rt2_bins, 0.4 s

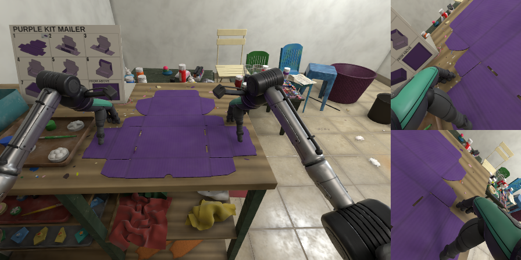R 670 -150 820, -10 0 -100, 99 9 -10, 96, tips 15 -12 123, 21 106 124, 4 107 125, -13 107 122, -28 104 102. L 667 265 820, -9 1 -100, -99 8 10, 96, tips 15 12 123, 21 -106 124, 4 -106 125, -13 -107 122, -28 -104 102. Base. Head -2 26. Camera 199 -3 1205, 77 -3 -64, -3 -100 1

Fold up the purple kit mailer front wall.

0 126 130 126 128 128 128 0 128 128 128 128 128 128 129 128 128 128 128 128 128 128 128 126 126 126 128 128 128 0 128 128 128 128 128 128 128 128 128 128 128 128 128 128 128 128 128 128 128 128
